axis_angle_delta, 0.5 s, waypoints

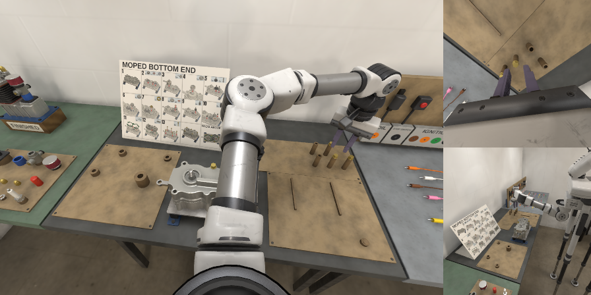R 756 -316 931, -1 1 -100, 52 86 0, 27. Base. Camera 251 9 1389, 70 8 -71, 12 -99 0

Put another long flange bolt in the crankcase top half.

position: -0.3 -0.3 -3.4; rotation: -0.62 -0.62 -0.47 0.4
